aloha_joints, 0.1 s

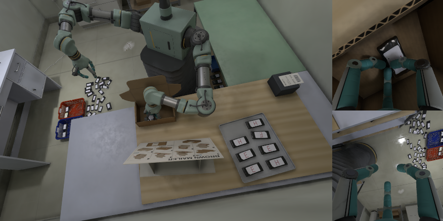R joints 127 53 -116 102 -103 109 -77, 465 -315 1059, 0 0 -100, -6 -100 0, 50, tips 0 -33 147, 28 16 147, -29 16 147. L joints 73 35 -78 116 -142 111 -9, 451 110 860, 8 -11 -99, 62 -77 14, 10, tips 0 15 132, 12 -7 132, -10 -5 133. Torso joints 326. Base. Camera 698 496 1785, -30 -32 -90, -52 84 -13
[1.272, 0.607, -1.357, 2.025, -2.471, 1.939, -0.156, 0.07, 0.000, 0.015, 0.132, 0.012, -0.007, 0.132, -0.010, -0.005, 0.133, 2.221, 0.919, -2.030, 1.786, -1.797, 1.900, -1.345, 0.35, 0.000, -0.033, 0.147, 0.028, 0.016, 0.147, -0.029, 0.016, 0.147, 0.326, 0.000, 0.000, 0.000]

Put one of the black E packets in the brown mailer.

[1.271, 0.607, -1.357, 2.025, -2.471, 1.939, -0.156, 0.33, 0.000, 0.034, 0.133, 0.027, -0.016, 0.132, -0.029, -0.016, 0.132, 2.221, 0.919, -2.030, 1.786, -1.797, 1.900, -1.345, 0.35, 0.000, -0.034, 0.147, 0.028, 0.017, 0.148, -0.029, 0.016, 0.147, 0.326, 0.000, 0.000, 0.000]
